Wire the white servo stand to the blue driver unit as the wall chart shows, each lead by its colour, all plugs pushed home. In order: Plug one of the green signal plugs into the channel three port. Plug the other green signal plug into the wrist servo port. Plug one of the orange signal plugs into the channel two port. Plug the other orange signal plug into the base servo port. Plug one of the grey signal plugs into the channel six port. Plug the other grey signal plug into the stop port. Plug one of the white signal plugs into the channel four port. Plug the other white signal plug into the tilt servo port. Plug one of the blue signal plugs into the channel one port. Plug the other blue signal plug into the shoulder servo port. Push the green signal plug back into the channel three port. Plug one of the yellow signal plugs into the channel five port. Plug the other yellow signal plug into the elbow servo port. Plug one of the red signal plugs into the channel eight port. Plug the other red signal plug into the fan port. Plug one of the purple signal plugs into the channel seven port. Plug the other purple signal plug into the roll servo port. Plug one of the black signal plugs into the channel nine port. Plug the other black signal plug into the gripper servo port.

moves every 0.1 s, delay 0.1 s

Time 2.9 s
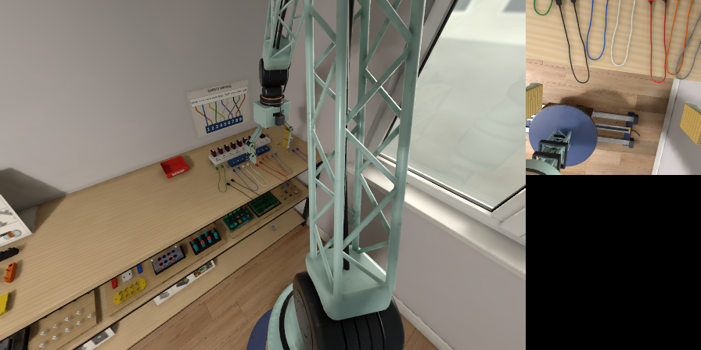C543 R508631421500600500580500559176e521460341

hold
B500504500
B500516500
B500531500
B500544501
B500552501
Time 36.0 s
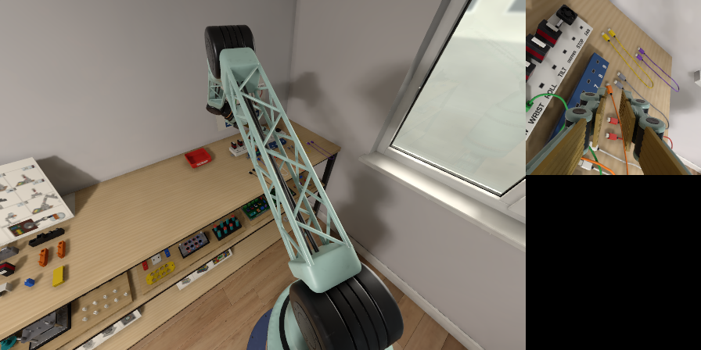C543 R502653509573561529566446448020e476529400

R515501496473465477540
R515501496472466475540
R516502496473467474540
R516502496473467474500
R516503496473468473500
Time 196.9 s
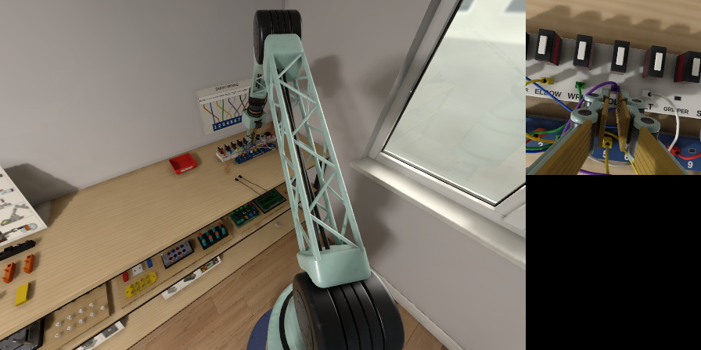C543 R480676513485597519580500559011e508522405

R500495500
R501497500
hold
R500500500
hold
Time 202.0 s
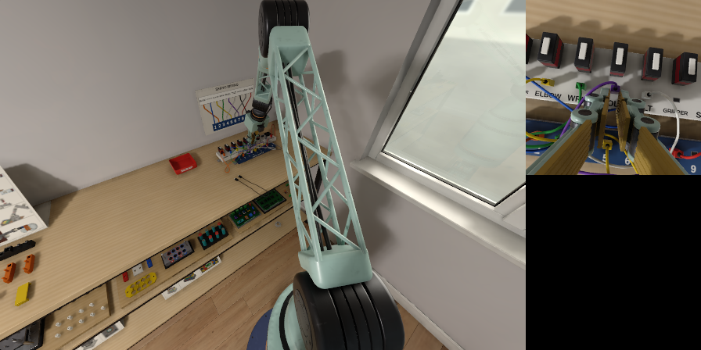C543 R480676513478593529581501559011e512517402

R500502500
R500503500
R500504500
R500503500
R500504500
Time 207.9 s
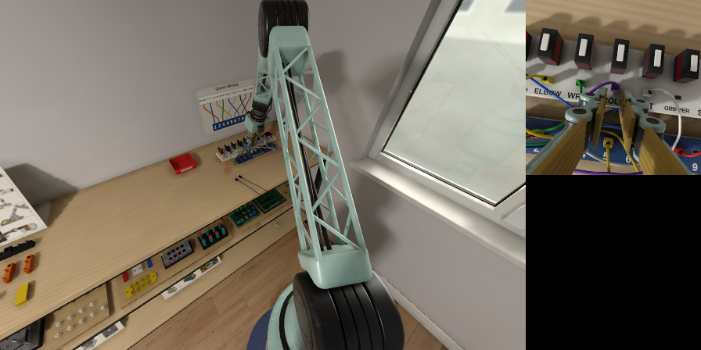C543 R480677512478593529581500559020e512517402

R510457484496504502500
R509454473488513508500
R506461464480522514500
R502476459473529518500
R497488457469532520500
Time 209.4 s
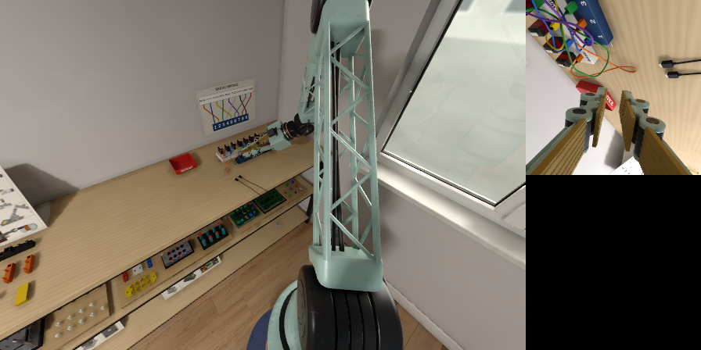C543 R478655459418556512512538408020e543503394

R496516469484529518500
R495520471487527516500
R494524474490526514500
R494528479492522511500
R493532488495515507500
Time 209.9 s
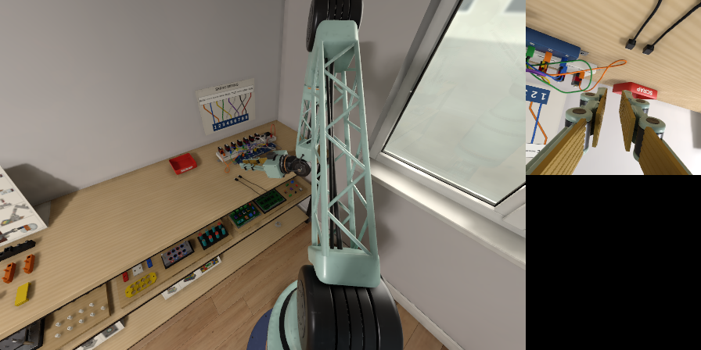C543 R476664443420537547453508412020e544514402

R493530497498507504500
R493521501
R497512501500500501500
hold
R499501500
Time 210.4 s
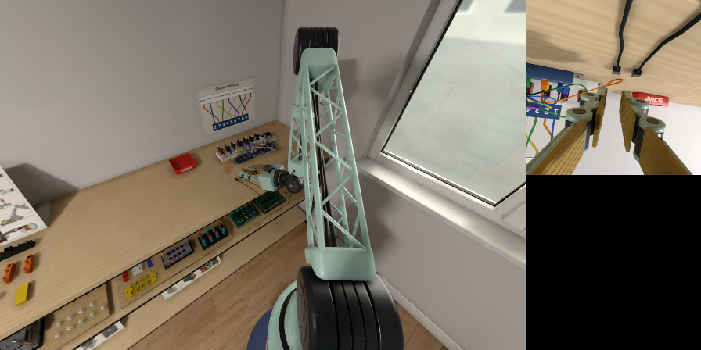C543 R473676440425534556440500420020e537531412

R499499500
hold
hold
R497504503
R494510506
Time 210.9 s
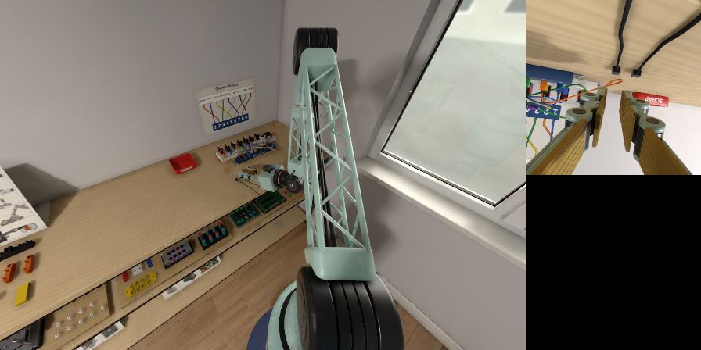C543 R473677440425534556440500420020e537531412

R493514506
R495515504
R497513502
R499509501
hold
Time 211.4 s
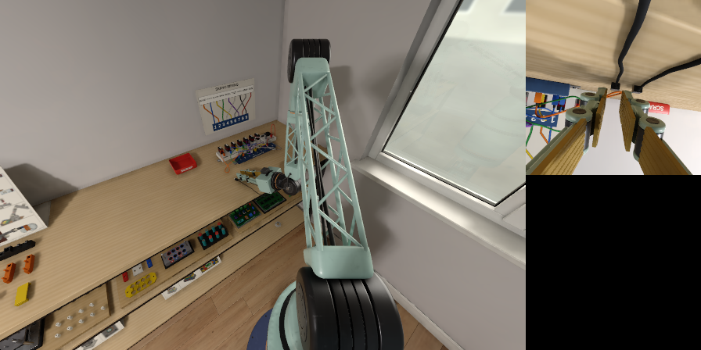C543 R470683443424534556440500420020e534538415

hold
hold
R500500500500500500480
hold
hold
hold
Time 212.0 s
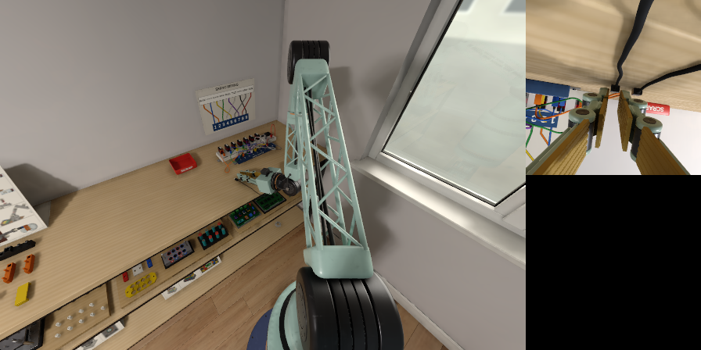C543 R470684443425534556440500420011e534539416

hold
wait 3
R500495500
R500488500
R501477500500499499500
R504469501500496498500
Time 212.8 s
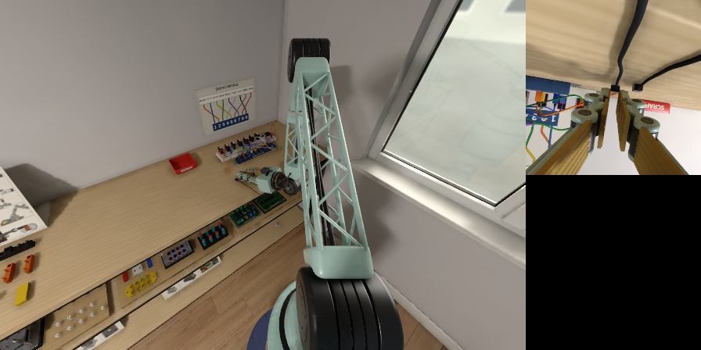C543 R470682443425534556440500420011e534537415

R514468504502490495500
R527474508504484492500
R537484511505480490500
R542492511506478488500
R544497512507479487500
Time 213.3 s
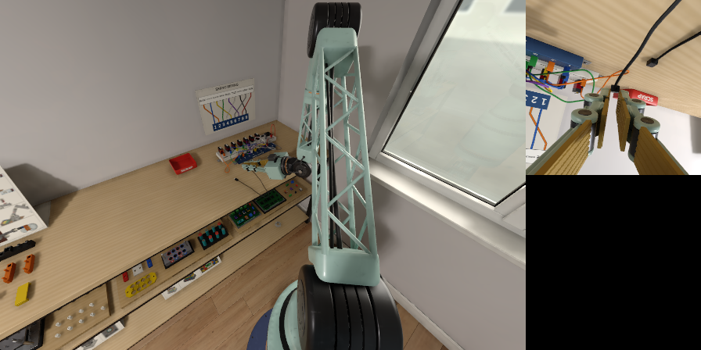C543 R480668445419539543457511410011e548517403

R545499512508481487500
R545500512509482487500
R544502511509483488500
R543502511510484488500
R544502510511484488500
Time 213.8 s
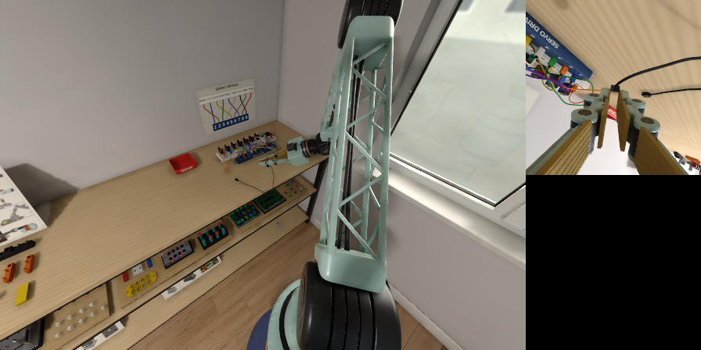C543 R501667450417551522492529405011e565512397

R543502509511484488500
R543503509511484489500
R543503510511484489500
R543503510512484488500
R543502511513483488500
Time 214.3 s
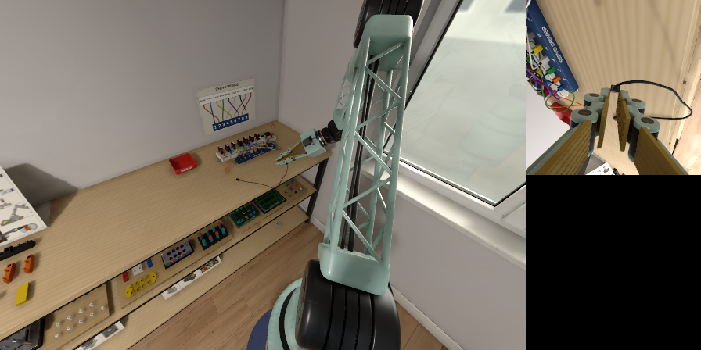C543 R527668456424565508531547417011e574511393

R542501514515482487500
R540499519517479486500
R533497523519477484500
R517493531520475483500
R500488537521475483500
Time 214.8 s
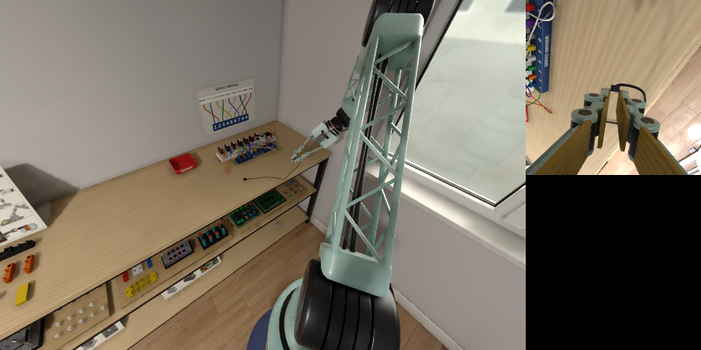C543 R550668464438578504567555451011e577510391

R485487538519478484500
R475487535516482487500
R470489534515484489500
R468491533514484490500
R468493533513485491500
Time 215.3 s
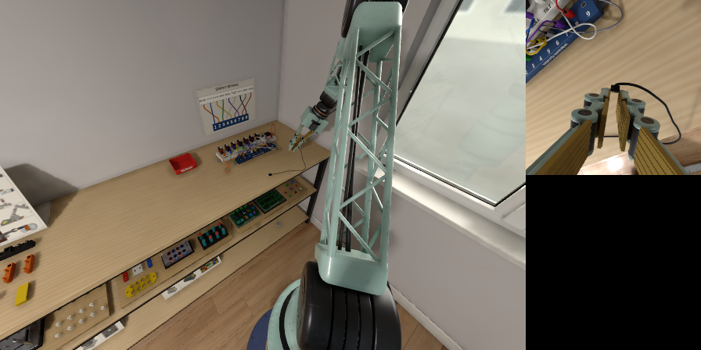C543 R543662483457590508590543499011e561505392

R468496534513485491500
R469499535513484490500
R470502535513483490500
R471507535513483490500
R472510535513483489500
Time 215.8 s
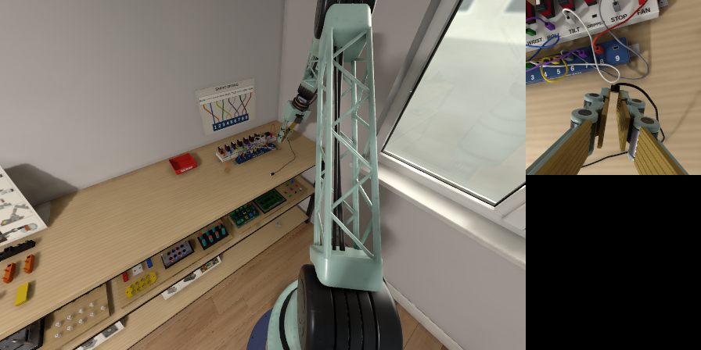C543 R528660501470594516591523535011e545507396

R475516531512485490500
R479521525510488491500
R487524515507493495500
R493524506504497498500
R498518501
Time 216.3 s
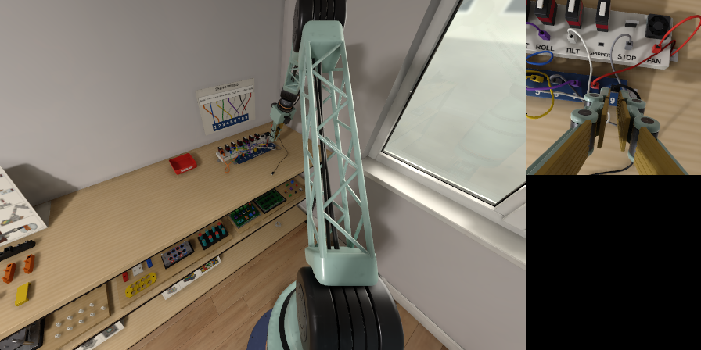C543 R518669516480595525581502558011e534515403

R498511499
R499505499
hold
hold
R499503500
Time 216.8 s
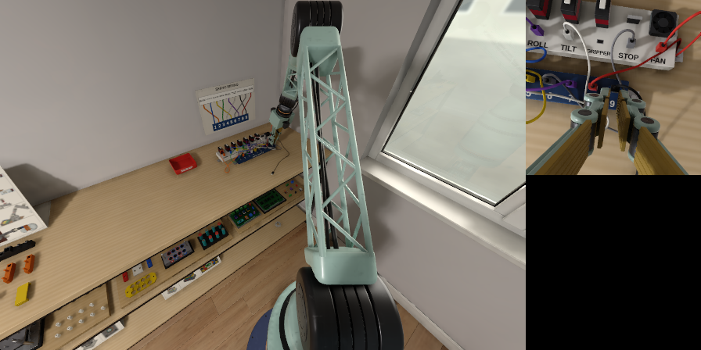C543 R517674517480594527581501559011e534518404

R499506501
R499506501
R500503500
R500502500
R500504500
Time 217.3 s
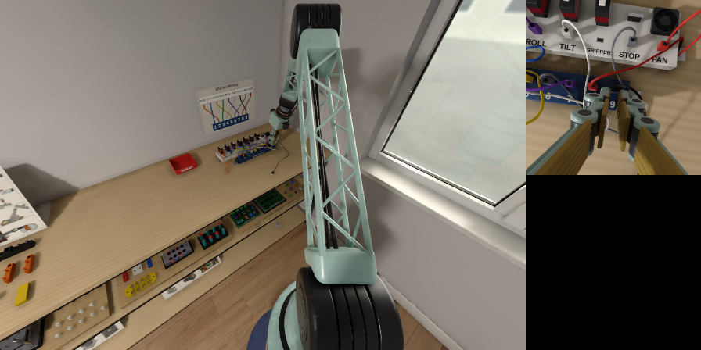C543 R517676517480594527581501559011e533519405

R500505500
R500507500
R500510500
R500511500
R499510500
